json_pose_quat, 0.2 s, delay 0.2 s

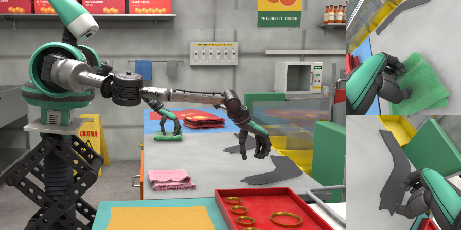R 702 -338 894, -2 -1 -100, 92 40 -2, 39, tips 15 20 124, 21 74 125, 4 74 125, -13 74 122, -28 76 109. L 463 307 829, -1 -2 -100, -100 8 1, 38, tips 15 -22 124, 21 -74 125, 4 -76 124, -12 -72 122, -27 -74 109. Base. Camera 349 -1511 1240, 7 98 -17, 100 -7 0
{"right": {"position": [0.702, -0.338, 0.894], "rotation": [0.003, -0.550, -0.835, 0.010], "gripper": 0.039, "thumb": [0.015, 0.020, 0.124], "index": [0.021, 0.074, 0.125], "middle": [0.004, 0.074, 0.125], "ring": [-0.013, 0.074, 0.122], "little": [-0.028, 0.076, 0.109]}, "left": {"position": [0.463, 0.307, 0.829], "rotation": [0.009, 0.678, -0.735, 0.002], "gripper": 0.038, "thumb": [0.015, -0.022, 0.124], "index": [0.021, -0.074, 0.125], "middle": [0.004, -0.076, 0.124], "ring": [-0.012, -0.072, 0.122], "little": [-0.027, -0.074, 0.109]}, "base": [0.000, 0.000, 0.000]}

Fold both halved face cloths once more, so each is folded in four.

{"right": {"position": [0.703, -0.338, 0.893], "little": [-0.027, 0.076, 0.109]}, "left": {"position": [0.465, 0.307, 0.828], "gripper": 0.005, "thumb": [0.016, -0.041, 0.120], "index": [0.021, -0.061, 0.123], "middle": [0.004, -0.068, 0.123], "ring": [-0.012, -0.066, 0.122], "little": [-0.027, -0.068, 0.109]}}
